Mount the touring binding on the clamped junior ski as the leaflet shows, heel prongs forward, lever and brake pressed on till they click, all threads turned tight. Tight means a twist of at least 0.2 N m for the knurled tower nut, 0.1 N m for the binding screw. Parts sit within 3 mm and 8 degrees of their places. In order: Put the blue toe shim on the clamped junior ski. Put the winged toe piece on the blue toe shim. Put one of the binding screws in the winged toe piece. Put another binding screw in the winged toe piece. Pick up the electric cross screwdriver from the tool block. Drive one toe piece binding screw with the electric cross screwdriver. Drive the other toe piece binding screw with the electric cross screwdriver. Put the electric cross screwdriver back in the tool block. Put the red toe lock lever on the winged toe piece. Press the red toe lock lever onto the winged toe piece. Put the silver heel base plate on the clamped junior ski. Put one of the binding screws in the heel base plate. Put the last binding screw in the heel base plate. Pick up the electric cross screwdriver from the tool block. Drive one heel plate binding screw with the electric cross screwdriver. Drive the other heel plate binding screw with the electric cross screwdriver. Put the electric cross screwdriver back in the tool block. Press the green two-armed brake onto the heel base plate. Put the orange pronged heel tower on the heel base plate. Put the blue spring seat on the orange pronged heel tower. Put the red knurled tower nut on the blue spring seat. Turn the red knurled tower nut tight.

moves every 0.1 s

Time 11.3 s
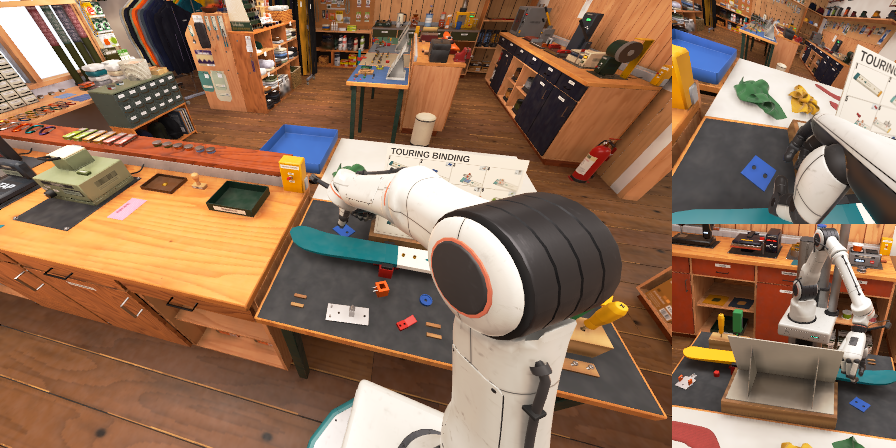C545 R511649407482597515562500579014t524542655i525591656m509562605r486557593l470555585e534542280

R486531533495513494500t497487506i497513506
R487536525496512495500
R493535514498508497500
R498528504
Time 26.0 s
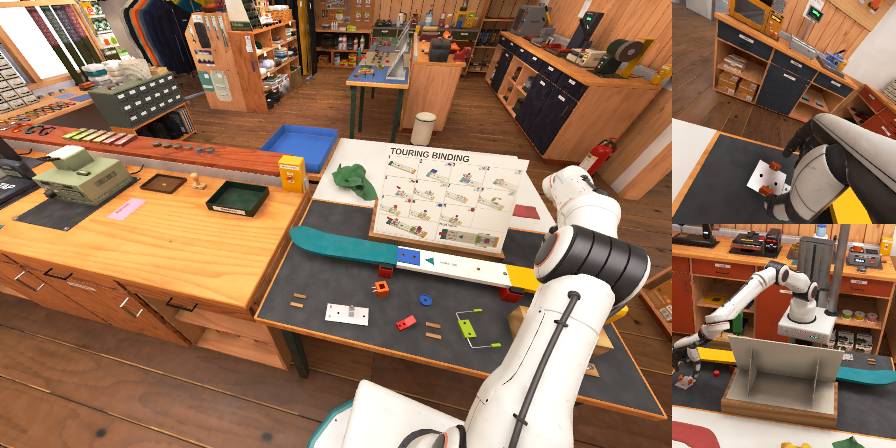C545 R690660379507599512586500449047t522520677i521613678m509562606r486557594l470556585e591576304

hold
hold
hold
R499509501
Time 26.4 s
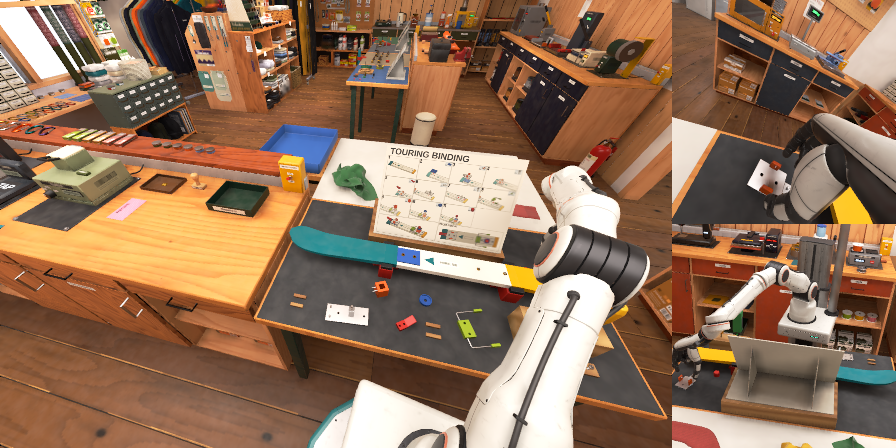C545 R689660379507599512586500449047t522520677i521613678m509562606r486557594l470556585e591576304

R499519503
R499521503
R499513501
R499506499
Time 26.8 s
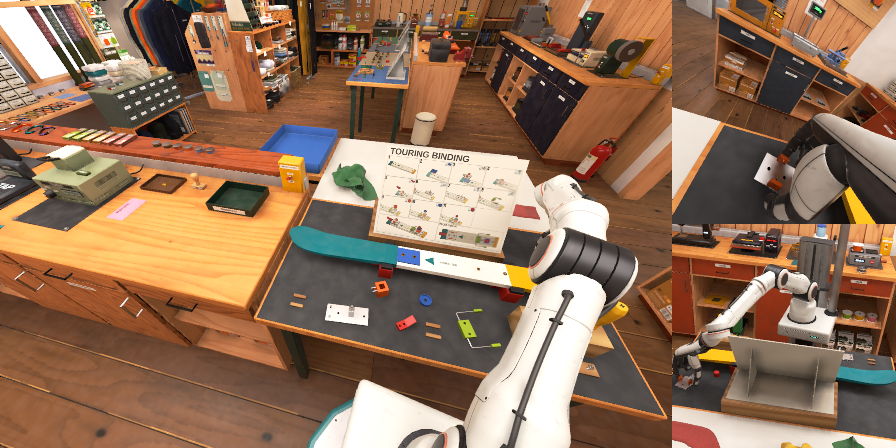C545 R689668380507599512586500449047t522520677i521613678m509562606r486557594l470556585e592580305

hold
hold
Rt499504500i500497500
Rt499507500i500495500
Rt500506500
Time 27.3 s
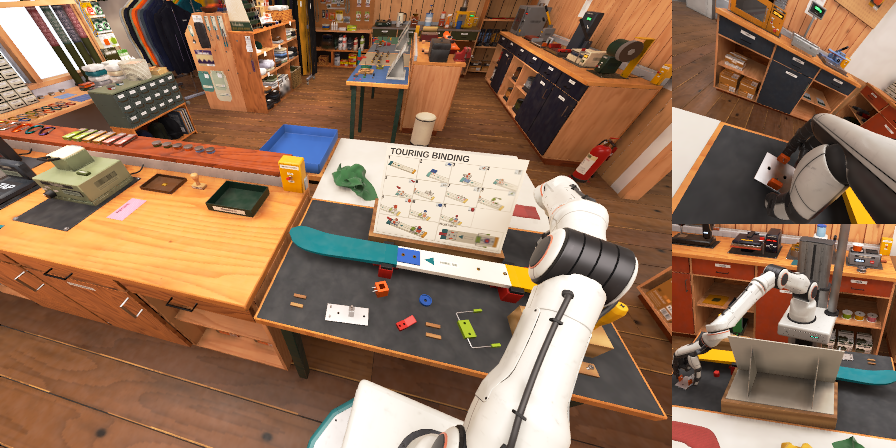C545 R689668380507599512586500449043t521523677i521611678m509562606r486557594l470556585e592580305

Rt500505500i500495500
Rt500504500i500495500
Rt500504500i500501500
Rt500505500i500501500
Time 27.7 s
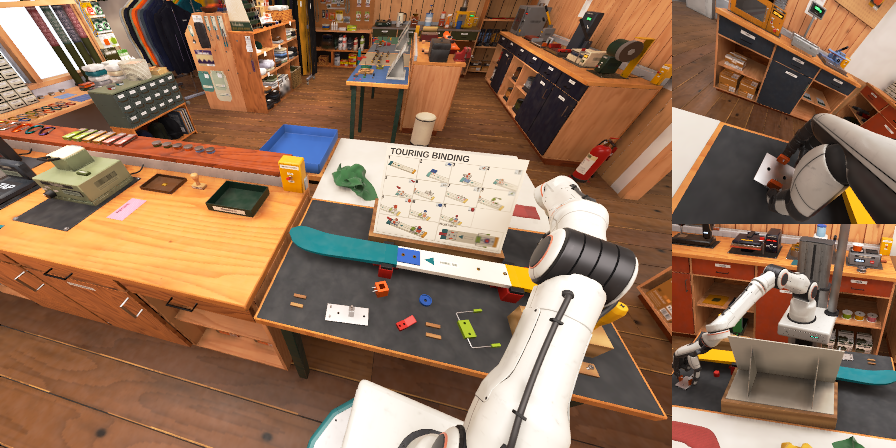C545 R689668380507599512586500449035t521528677i521607678m509562606r486557594l470556585e592580305

Rt500505500i500502500
Rt500500499i500499500
Rt501508498i501491499m500500498r500500498l500500499
Rt502517496i502481497m500499495r500500496l500500496
Rt502525494i503475495r500500496l501500496
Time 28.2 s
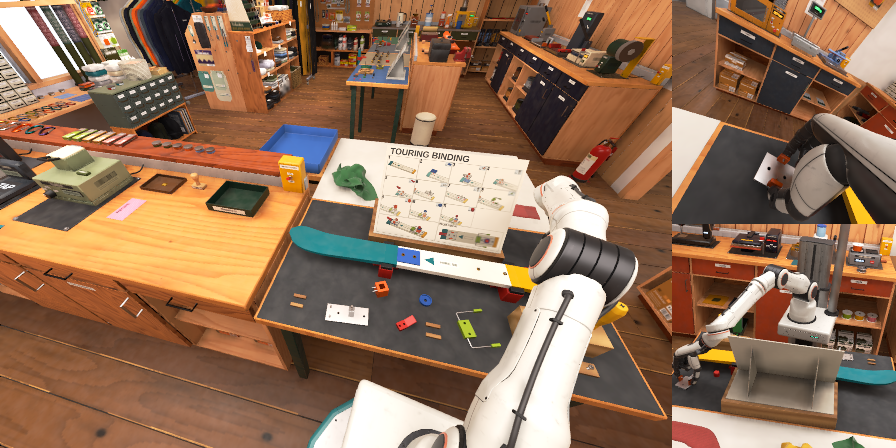C545 R689668380507599512586500449031t521532676i522606678m509562602r486557591l470556582e592580305

Rt502524495m500500495r500500496l501501496
Rt502524495m500500495r500500496l501501496
Ri502476495r500501496
Rm500500496r500501496l500501497
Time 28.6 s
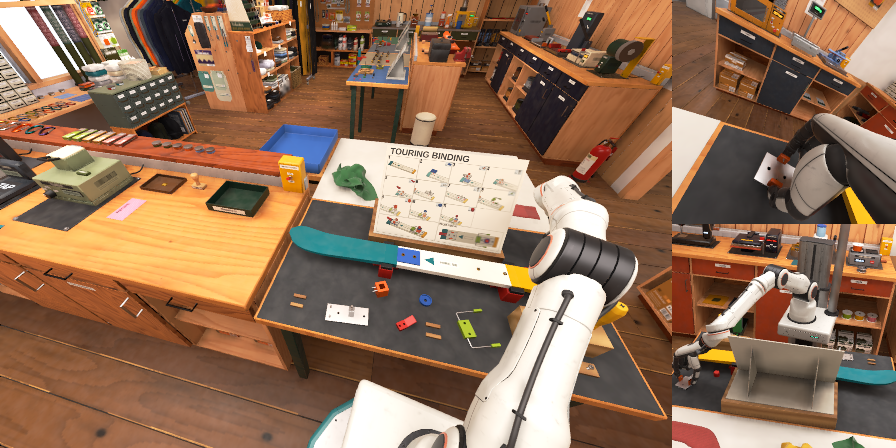C545 R689668380507599512586500449030t521533676i521606678m509561597r486557587l470557578e592580305

Rm500500496r500501496l500501497
R499497499
R499490499500501500500m500500496r500501496l500501497
R497481498500502500500
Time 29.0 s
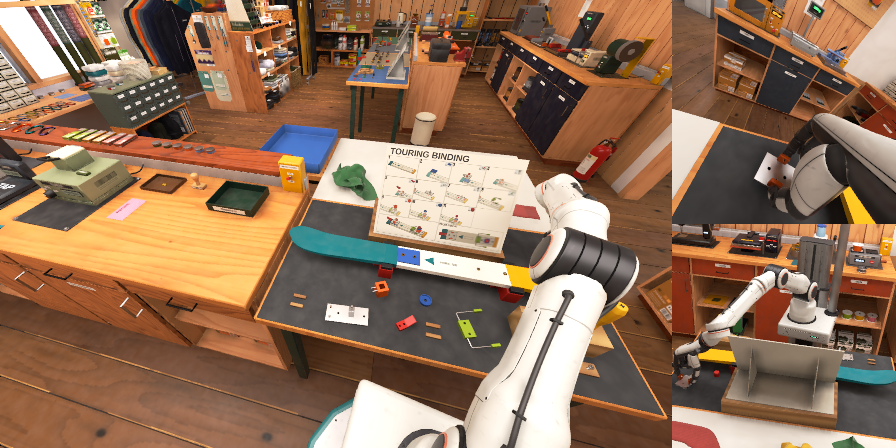C545 R689666380507599512586500448030t521533676i521606678m509562592r486558582l469558574e592579305

R488470495500506500500m500501497r500501497l500501498
R477463491500511500500
R466464486500513500500m500502498r499502499l500501499
R457471482499515500500
